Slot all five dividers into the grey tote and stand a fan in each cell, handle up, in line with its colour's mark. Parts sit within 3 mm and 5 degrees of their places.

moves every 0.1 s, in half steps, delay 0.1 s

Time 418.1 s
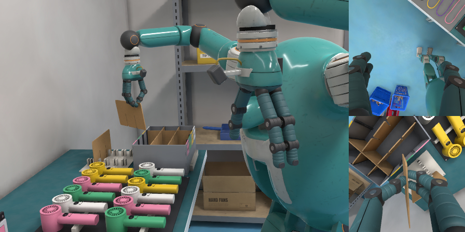C513 R460561587500600497428498430000t500493644i512506646m488506646e526503629 L529544390501600500466500594126t500575645i512426647m488426647e598504368

R568502498498464503500
R569500500498464503500t500527483m500475486
R569500500498466503500e567510516
R570502499495466504500e568516515
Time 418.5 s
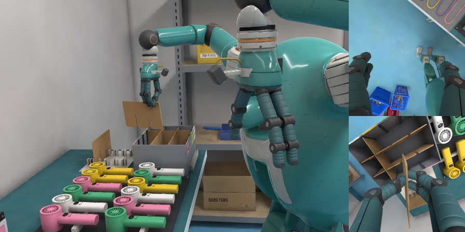C513 R474562587499600496447496415000t500493644i512506646m488506646e537503632 L529544390501600500466500594126t500575645i512426647m488426647e598504368

R570502499495464504500
R567502499498466503500
R563504498499470502500
R553504499497474500500
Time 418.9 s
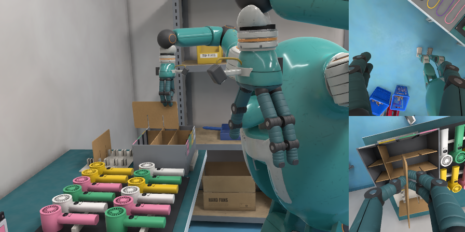C513 R491562587497600493474492404000t500493644i512506646m488506646e556507635 L529544390501600500466500594126t500575645i512426647m488426647e598504368

R533512499497482500500
R513516499
R503510500500498500500
R500502500
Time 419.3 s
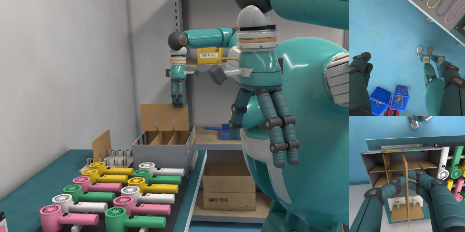C513 R497564587497600491485491402000t500493644i512506646m488506646e561508635 L529544390501600500466500594126t500575645i512426647m488426647e598504368

hold
hold
R503506500499500502500
R505512496496500502500
R505510496
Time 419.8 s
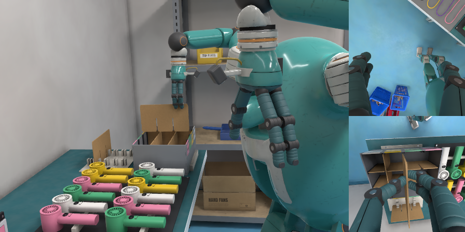C513 R497566587496599490485490402000t500493644i512506646m488506646e563509635 L529544390501600500466500594126t500575645i512426647m488426647e598504368

R501508498
R500512500
R500516500e502506501
R500520500
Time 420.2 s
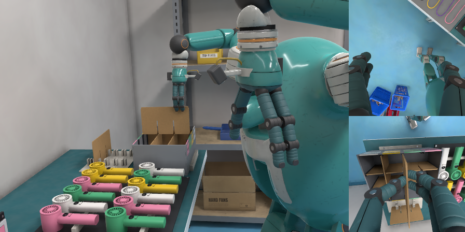C513 R498568587496599489485489402000t500493644i512506646m488506646e563509635 L529544390501600500466500594126t500575645i512426647m488426647e598504368

R500522500
R500514500
hold
hold
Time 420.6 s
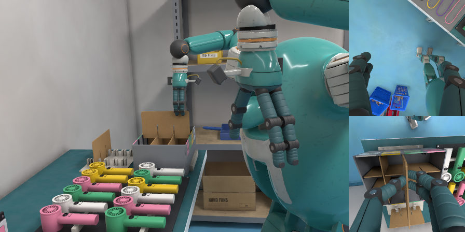C513 R498572587496599489485489402000t500493644i512506646m488506646e563509635 L529543390501600500466500594126t500575645i512426647m488426647e598504368

hold
R500510500
R500524500
R502538501
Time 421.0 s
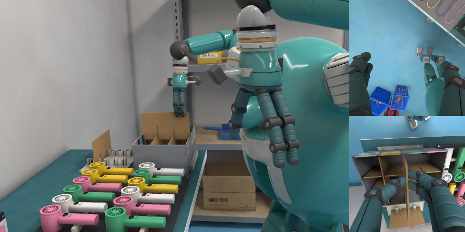C513 R498574587496599489485489402000t500493644i512506646m488506646e563508635 L529544390501600500466500594126t500575645i512426647m488426647e598504368

R500546500
R500554500t500527484i500476486e489500502
R500558500e483502503
R500558500
